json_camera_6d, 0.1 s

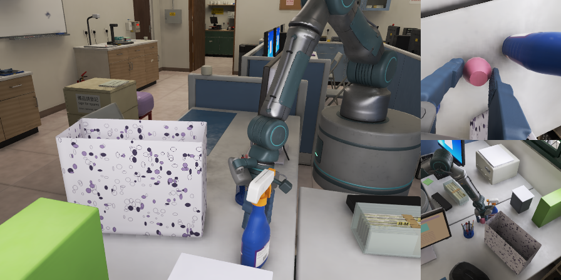R 101 221 811, -16 97 19, -72 2 -69, 52. Camera 543, 1 -93 -37
{"arm": {"position": [0.101, 0.221, 0.811], "rotation": [0.675, 0.245, -0.696, -0.721, 0.020, -0.692], "gripper": 0.052}}

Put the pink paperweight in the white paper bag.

{"arm": {"position": [0.102, 0.221, 0.813], "rotation": [0.675, 0.244, -0.697, -0.722, 0.022, -0.691], "gripper": 0.012}}
